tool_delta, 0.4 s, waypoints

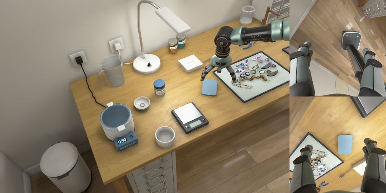R 259 841 848, 0 100 0, -97 0 26, 126, tips 0 -75 145, 12 74 147, -12 74 146. L -24 530 -50, 0 100 0, 35 0 94, 126, tips 0 75 145, 12 -74 147, -12 -74 147. Camera 978, -9 74 67, 99 12 0

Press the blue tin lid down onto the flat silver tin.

done
